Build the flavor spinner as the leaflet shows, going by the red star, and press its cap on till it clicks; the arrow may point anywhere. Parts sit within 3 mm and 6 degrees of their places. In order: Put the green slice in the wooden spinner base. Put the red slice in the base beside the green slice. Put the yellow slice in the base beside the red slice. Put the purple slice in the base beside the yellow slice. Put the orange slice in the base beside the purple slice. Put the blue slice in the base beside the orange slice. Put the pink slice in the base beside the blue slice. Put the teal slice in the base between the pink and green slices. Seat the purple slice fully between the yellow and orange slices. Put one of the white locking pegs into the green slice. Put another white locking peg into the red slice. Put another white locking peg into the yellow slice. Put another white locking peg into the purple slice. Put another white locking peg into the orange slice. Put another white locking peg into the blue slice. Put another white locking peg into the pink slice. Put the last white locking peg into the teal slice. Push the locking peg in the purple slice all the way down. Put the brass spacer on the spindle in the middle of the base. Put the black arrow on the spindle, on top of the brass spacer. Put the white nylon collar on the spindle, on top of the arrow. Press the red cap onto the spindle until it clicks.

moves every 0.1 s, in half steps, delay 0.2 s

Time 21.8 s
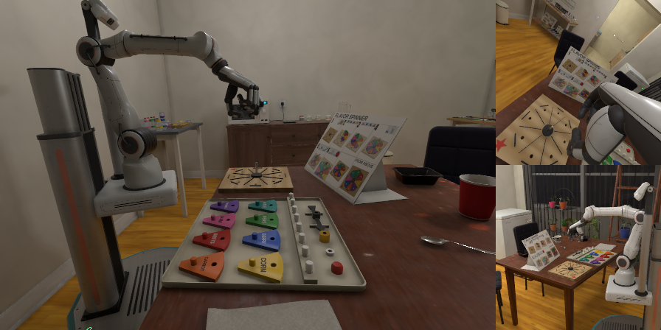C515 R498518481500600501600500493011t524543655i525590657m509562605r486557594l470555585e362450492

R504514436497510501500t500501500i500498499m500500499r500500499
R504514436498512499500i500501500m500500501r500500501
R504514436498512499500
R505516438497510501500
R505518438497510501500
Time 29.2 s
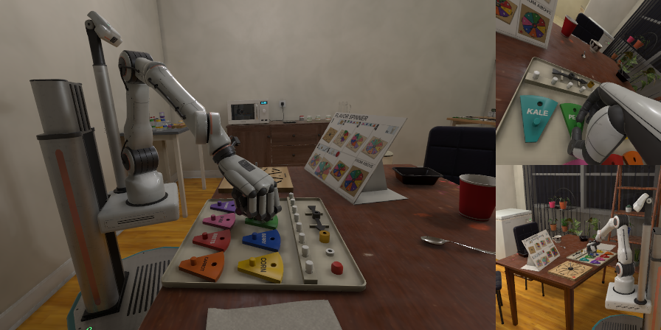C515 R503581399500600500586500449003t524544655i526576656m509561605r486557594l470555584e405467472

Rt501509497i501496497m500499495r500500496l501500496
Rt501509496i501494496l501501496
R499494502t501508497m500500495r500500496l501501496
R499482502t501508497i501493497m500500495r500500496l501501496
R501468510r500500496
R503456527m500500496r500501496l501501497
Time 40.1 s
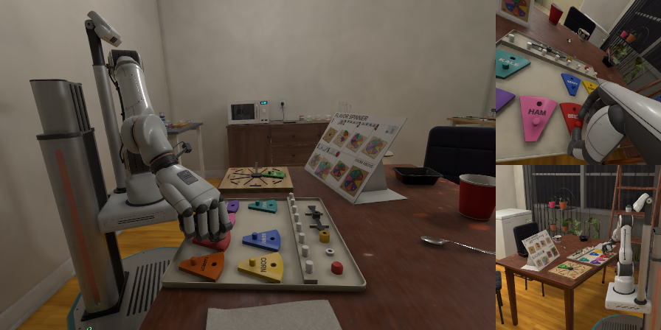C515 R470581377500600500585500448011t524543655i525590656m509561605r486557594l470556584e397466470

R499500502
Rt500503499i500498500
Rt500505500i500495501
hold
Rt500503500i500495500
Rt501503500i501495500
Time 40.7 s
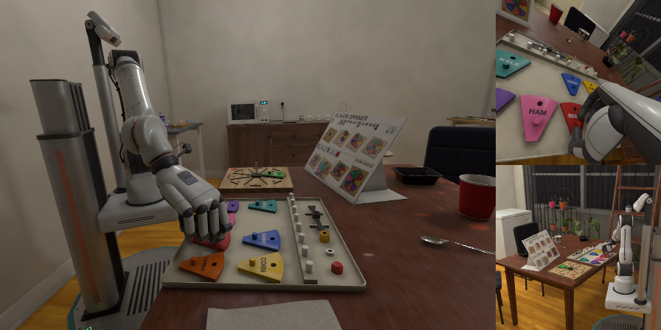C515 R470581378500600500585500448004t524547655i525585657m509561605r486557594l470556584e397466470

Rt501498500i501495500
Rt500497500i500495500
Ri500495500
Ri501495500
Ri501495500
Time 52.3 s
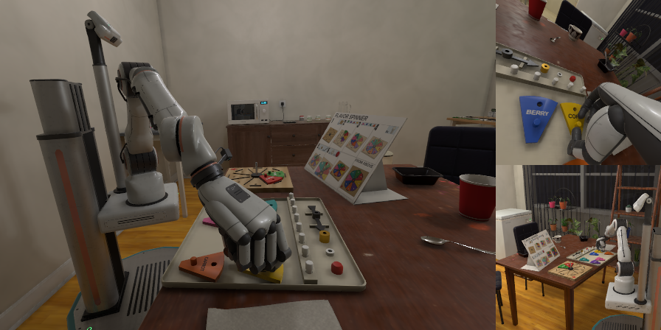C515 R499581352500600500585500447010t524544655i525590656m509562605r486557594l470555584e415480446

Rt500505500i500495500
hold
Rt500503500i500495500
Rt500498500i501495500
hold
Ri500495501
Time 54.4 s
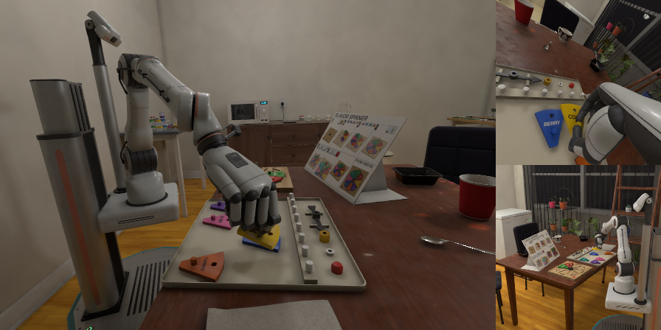C515 R500567370501600499571499430000t524549655i526577657m509562593r486558582l470558575e409470464

R503488584501530503500m500502498r500502498
R503490587501532503500
R504492590501532503500r500502499
R504492601501536503500
R506494611501540503500
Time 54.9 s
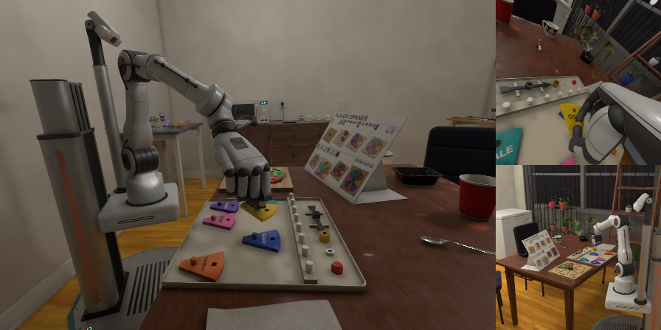C515 R501565393501600500547499412001t524549654i527577657m509564589r486560580l469559573e402465478

R506496619501542503500
R505500620501544503500
R507502621502544501500
R507504621503542502500
R505506620505542503500
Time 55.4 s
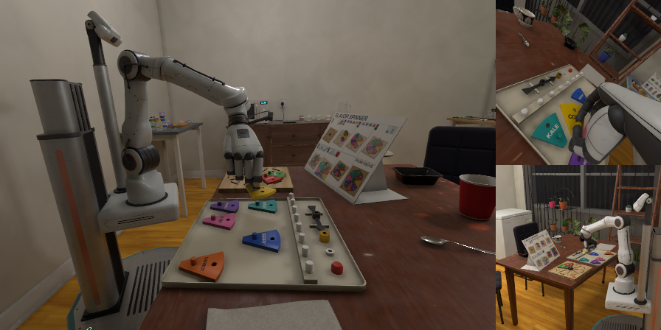C515 R502564425502600498509498400001t524549654i527577657m509564589r486561580l469559573e400464485

R505508620504542505500
R506510623504542505500
R506512619503542502500
R503514608503538502500
R503516596505534503500
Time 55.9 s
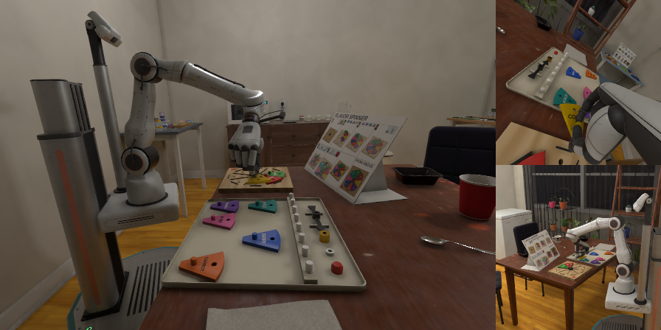C515 R504566458501600498468498405001t524549654i527577657m509564589r486561580l469559573e411467490

R502514577506528501500
R502514561504520500500
R500514537503512502500
R500516521503508502500
hold
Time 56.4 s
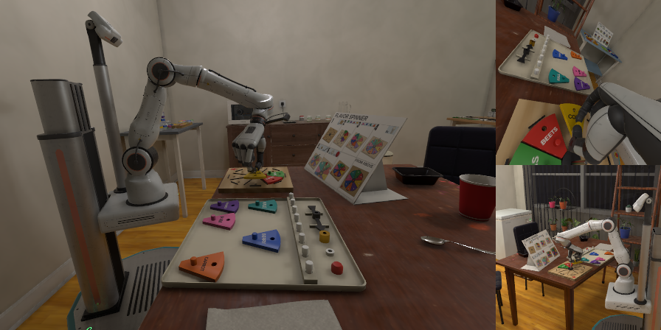C515 R504570477500600498447499415001t524549654i527577657m509564589r486561580l469559573e421470494

hold
R498500499t501507497i501493496
Rt501504499i501495498m500500499
Rt501503499i501496498m500499500
Rm500499501r500500501
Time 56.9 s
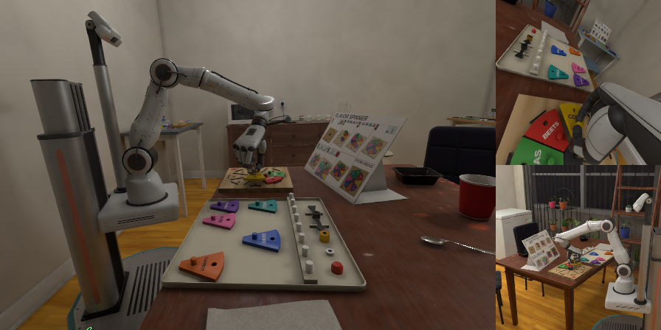C515 R504571478500600500446500416001t525549655i527577657m509564589r486561580l469559573e422471494

Ri500496497m500499502r500499501l501500501
hold
hold
hold
hold
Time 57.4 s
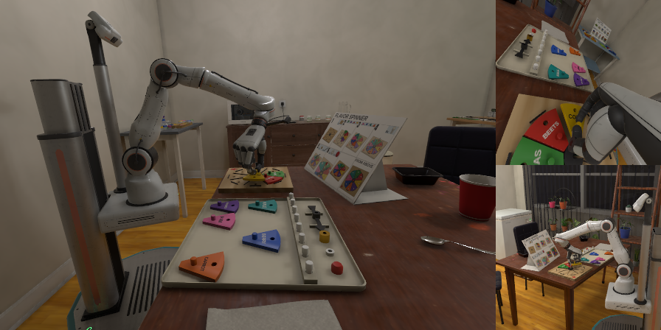C515 R504571478500600500446500416001t525548655i526578657m509563591r486560581l469559573e422471494

R498498499
R498498496
hold
R498498499
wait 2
R501504498495494501500
R501512498488488500500
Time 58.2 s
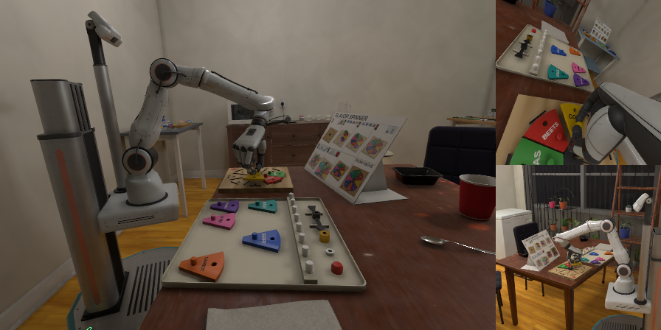C515 R504571477500600500446500416001t525548655i526578657m509563591r486560581l469559573e422471494

R500516500486488501500t500504499i501495498
R499514502486494501500
R500512500488498500500
R500510500
R499506502503500499500
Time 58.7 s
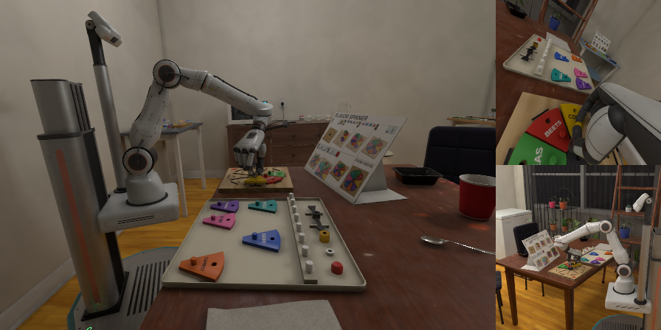C515 R505575477499599488452489413001t524548655i526578657m509563591r486560581l469559573e424472497

R498502503505500499500
R497502501507500499500i501495497
R498504499512500500500
R499502497
hold
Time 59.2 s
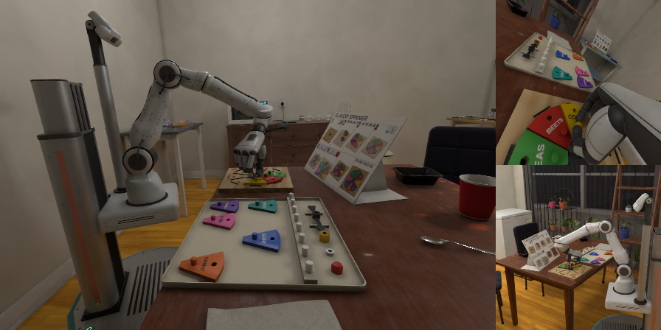C515 R505577477500600494452495412001t524548655i526577657m509563591r486560581l469559573e424472496

hold
R498498499t500502499i500498499
Rt500501500i500499500
Rt500499500i500501500
R498498499t500498500i500501500
Rt500497500i500502500
R498496499t500497500i500503500
R498486499t500494500i499511499m500499505r500498503l500498503
R496474495502496501500t500496500i499509499m500499508r500496505l501497504
R485468478502482501500t500499500m500498510r500498509l501497505
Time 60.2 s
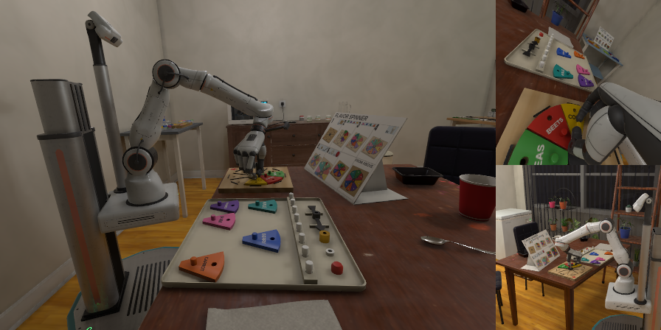C515 R505576477500600495452495412006t524545655i526581657m509563591r486560581l469559573e423471496

R471468454503464499500t500502500m499500508r500499507l501499507
R462476433503448499500m499500506r500500506
R454484419500436500500l500501504
R449492416500432500500m500500502r500500503l500500502
R448494417502432501500l500499502
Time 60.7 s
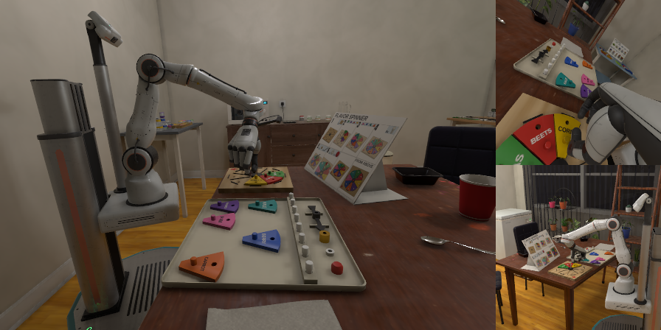C515 R499570466500600497482497402011t524543655i525590657m509561604r486557592l470556582e401464490

R452498419500434500500
R454502423500438500500
R460504433500446500500
R466504446498456499500
R469506453498462499500
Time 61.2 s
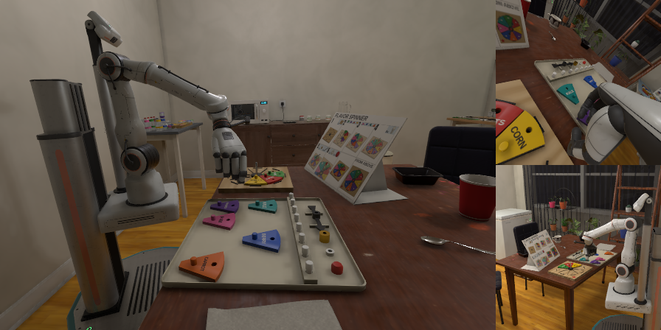C515 R486570445500600501544501410010t524543655i525590657m509561605r486557594l470555585e373465493

R474506457498466499500
R480504463498472499500
R481506469500474500500
R483506470500474500500
R484506472498476499500
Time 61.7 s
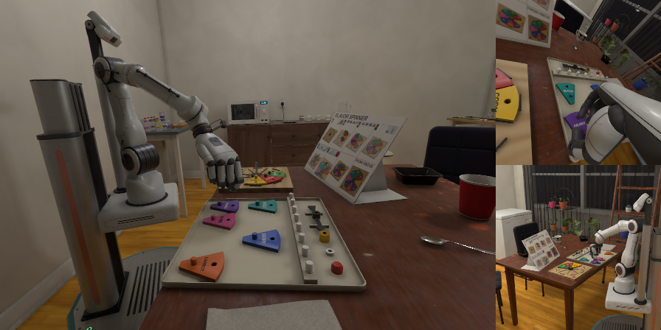C515 R479571433500600501571501430010t524543655i525590657m509561605r486557594l470555585e370466499

R485508473499478497500
R486510476501480498500
R490512481500486500500
R494510490498492499500
R498506496
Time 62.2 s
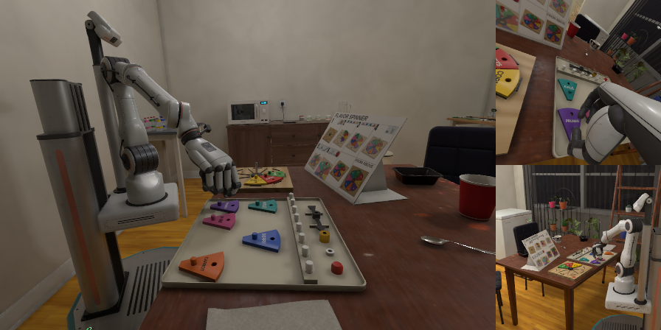C515 R475574425500600501584501446010t524543655i525590657m509561605r486557594l470555585e375465500

hold
hold
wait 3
R501500503
hold
hold
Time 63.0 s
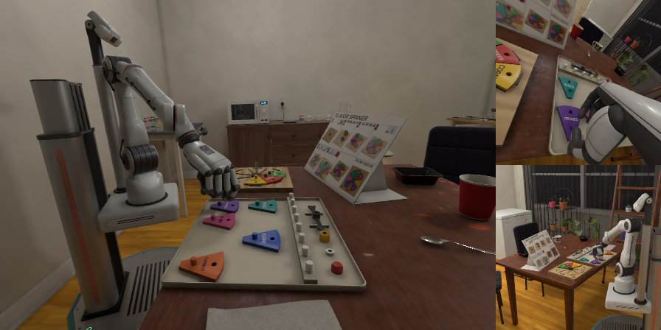C515 R474575425500600500585500448010t524543655i525590657m509561605r486557594l470555585e375465500

hold
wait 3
R501514498
R503528499
R503530499
R500522500
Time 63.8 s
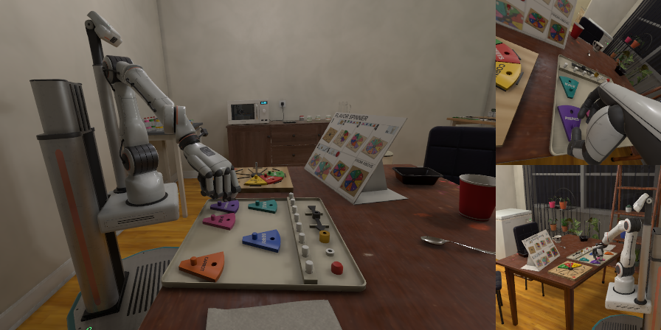C515 R474578424500600500585500448010t524543655i525590657m509561605r486557594l470555585e377465499

R498512499
hold
R499502502
hold
Rt500503500i499498501
Rt500505500i500496501
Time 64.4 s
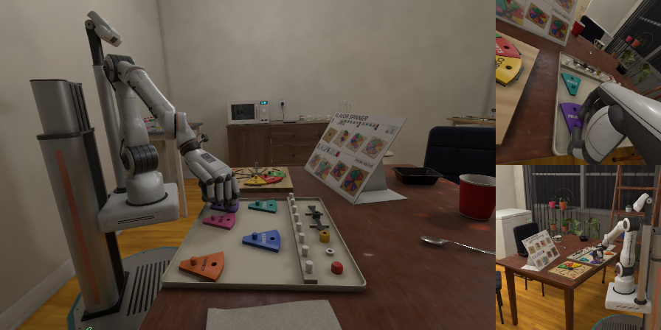C515 R474581424500600500585500448010t524543655i525589656m509561605r486557594l470555585e378464498

hold
Rt500499499i500495500
Rt500498499i500495500
hold
Ri500496501
Ri500496501
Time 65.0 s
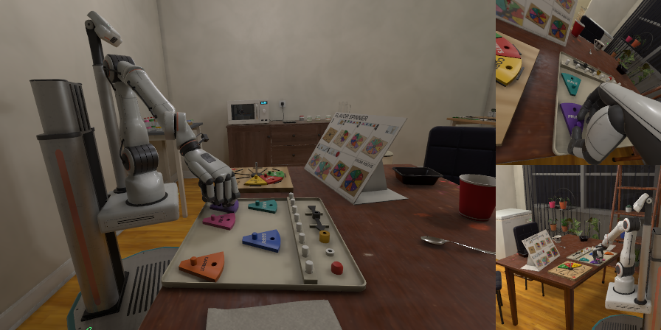C515 R474581424500600500585500448006t524545654i526583656m509561605r486557594l470555585e378464498

Ri500496501
Ri500496501
Ri500496501
Rt500503500i500499500
Rt501507498i501498498m500501499r500500498l501501498
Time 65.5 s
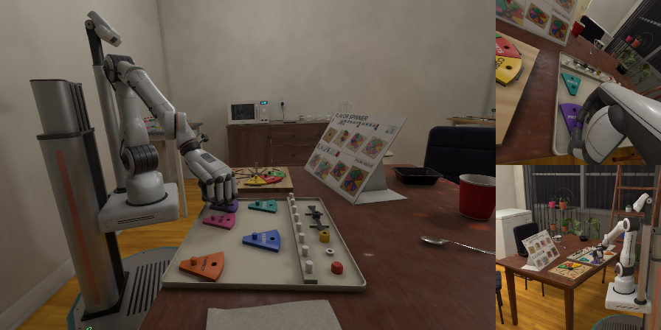C515 R474581424500600500585500448003t524544655i526576656m509561604r486557594l470555585e378464498

Rt501510497i501496497m500500495r500500496l501501496
R500498500t501509497i501494497r500500496
R500488500t501509497i501493497m500500495r500500496l501501496
R502476501m500500496r500500496l501501496
R502464508500510500500i501492496m500500496r500500496
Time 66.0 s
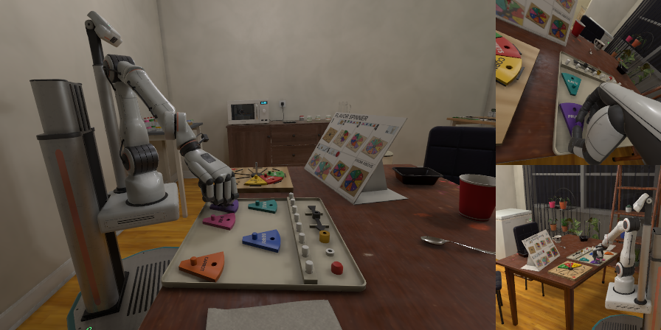C515 R474579424500600500585500448000t524548654i527576656m509562599r486557589l470557580e377464498

R504458516502520501500m500500496r500501496l500500497
R505464519499524502500m500500496r499501496l500500497
R505478519499526502500m500500496r499501496l500501497
R506484522499528502500m500501496r499501496l500501497
R509486524499530502500
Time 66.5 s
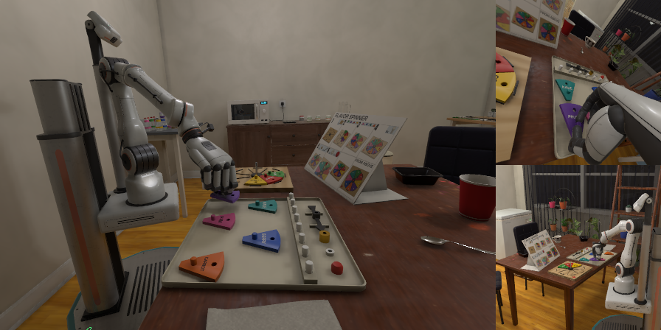C515 R476571429500600500573500432000t524548654i526576656m509562592r486558582l470558575e370466501

R510486527499532502500m500502498r500502498l500501498
R512488528500534500500
R513488533500538500500
R515490543499548502500m500500499r499502499
R520490550499558502500
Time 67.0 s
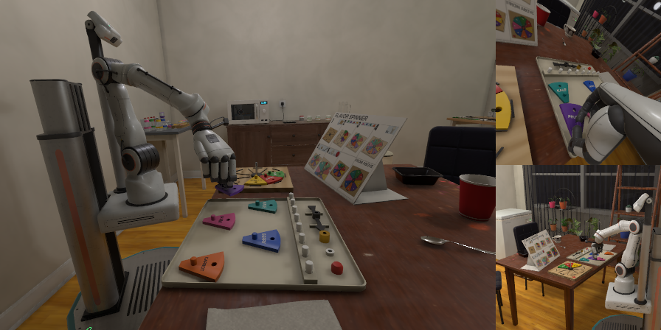C515 R479568438501600500546500411001t524548654i526576656m509564590r486560580l469559572e367466497

R521490556502564501500
R521494560503568502500
R521498560502568504500
R523502561502566504500
R522504563503566502500
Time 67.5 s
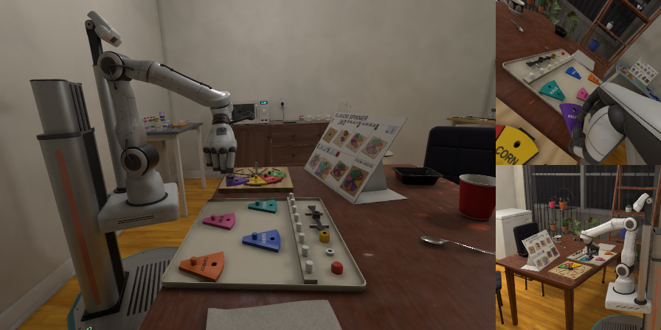C515 R484565451502600499491499400001t524548654i526576656m509564589r485561579l469559572e384463489

R520504562505566503500
R518506561505568503500
R518508561505568503500
R519510559505566503500
R519510559506564501500
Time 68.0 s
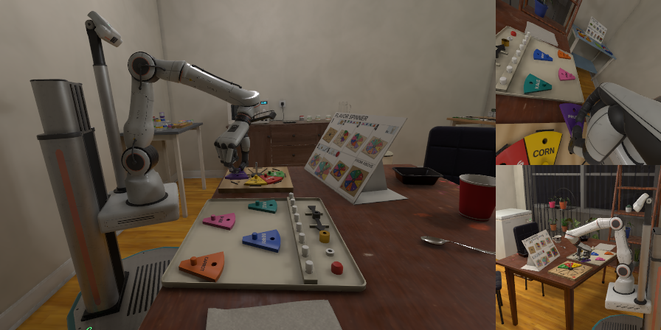C515 R490566469501600498428499430001t524548654i526576656m509564589r485561579l469559572e410466490

R517510551504558500500
R514512545504550500500
R510514538504540500500
R507512527504530500500
R504512516504518500500
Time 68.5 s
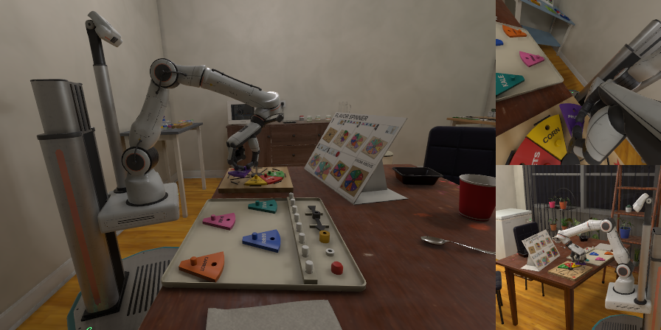C515 R494569480500600498405499469001t524548654i526576656m509564589r485561579l469559572e426472491

R502512508504510500500
R498508503
R497502501
hold
hold
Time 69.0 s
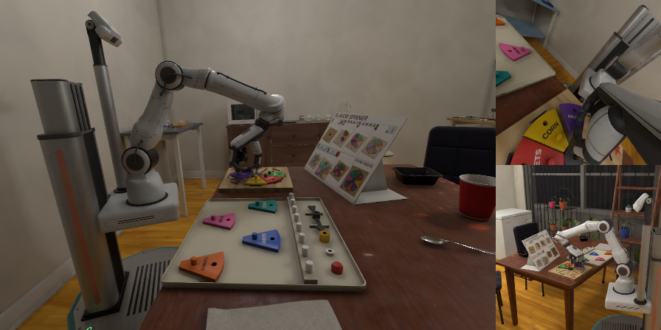C515 R495571483500600500402500478001t524548654i526576656m509564589r485561579l469559572e428474491

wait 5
R498498499
hold
hold
R498504499495500504500
R501512498492498509500
R502516501490498513500
R502516501490500510500
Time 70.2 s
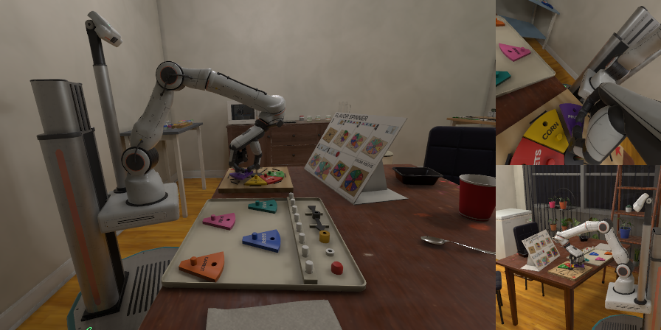C515 R494573482495600496403494477001t524548654i526576656m509564589r485561579l469559572e431475492

R500514500493500505500
R498510499
R500504500501500498500
R502502504504500498500
R499504502506498494500
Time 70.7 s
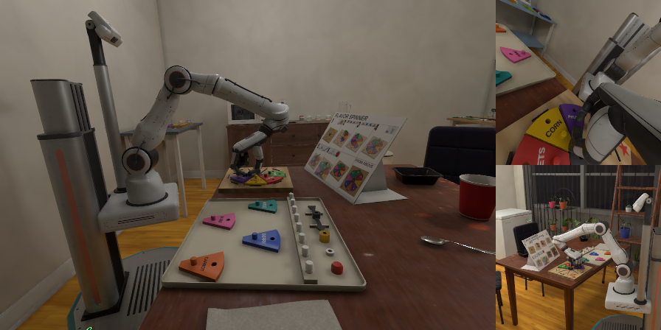C515 R495576482492599492403490477001t524548654i526576656m509564589r485561579l469559572e435478493

R497504498508498491500
R497504498506500494500
hold
hold
R498502499t500504499i501496498
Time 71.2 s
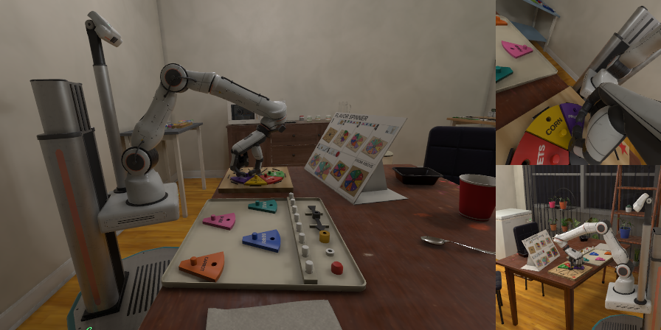C515 R495576483496600497403496477002t524547654i526577656m509564589r485561579l469559572e433476492

R498500499t500499500i500499500
Ri500501500
Rt500498500i500502500
Rt500498500i500502500
R498498499t500497500i499503500
R498488499t500492502i498512500m500499506r500498505l501498504
R497476494500498500500t500493501m500499508
R492468470500486500500t500498500i499507500m500499508r501496506l501498508
R487468442500470500500t500503500m500500509r500499507l501499506
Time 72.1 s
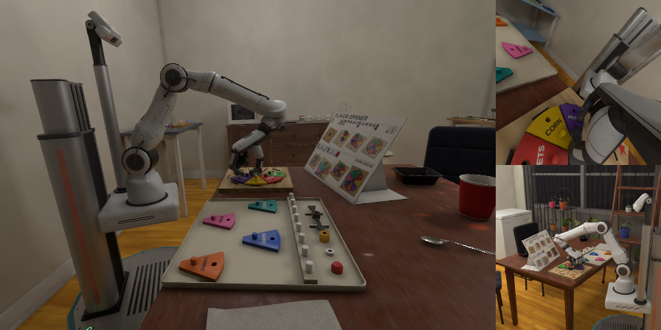C515 R495574482496600497403495476014t524540655i525588656m509563594r486559583l469557575e432475492

R481474416500456500500t500505500m500500508r500499506l500500505
R478482398500446500500m500500503r500500506l500500502
R476488389498442499500m499500503r500500503l500500502
R475490387498442499500r500500503
R475492387497442501500l501500502
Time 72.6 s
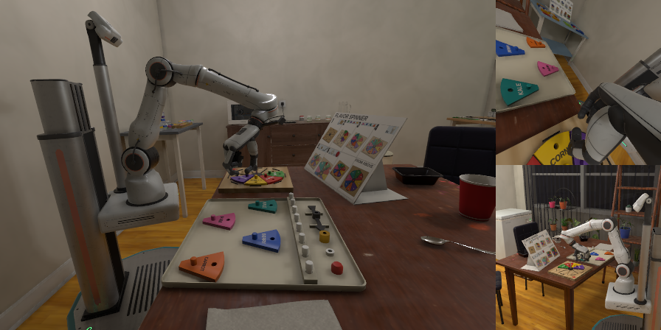C515 R490568456499600497425497433010t524544655i525590656m509562604r486557592l469556583e417469488

R476494385497442501500l501499501
R475496387498442499500m500500501l501499501
R475498387498442499500
R475498387498440499500
R476498389498442499500
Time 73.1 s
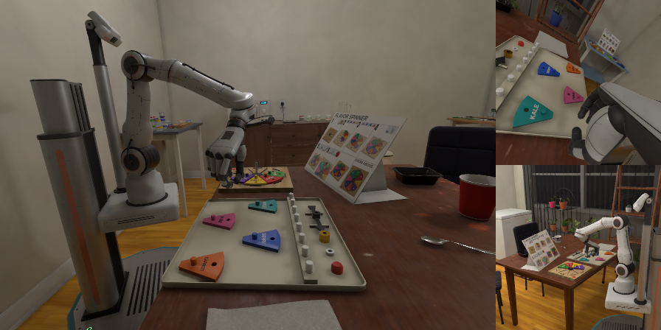C515 R484568428499600499467499406010t524544655i525590656m509562605r486557594l470555584e398464486

R477500388497442498500
R476502392497444498500
R478502402498448499500
R481502416499456497500
R484502427498462496500
